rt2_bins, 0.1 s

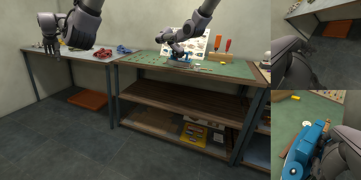R 515 -422 857, 27 -20 -94, -79 -60 -10, 0, tips 15 38 108, 22 55 110, 5 44 72, -11 40 64, -27 37 58. L 592 425 930, 0 0 -100, -100 0 0, 96, tips 15 12 123, 26 -105 124, 5 -106 125, -16 -106 122, -40 -102 103. Base. Camera -384 433 1141, 80 -42 -43, -47 -88 1

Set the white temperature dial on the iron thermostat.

0 126 131 133 128 128 128 255 128 128 128 128 128 128 128 128 128 128 128 128 128 128 128 128 128 128 128 128 128 0 128 128 128 128 128 128 128 128 128 128 128 128 128 128 128 128 128 128
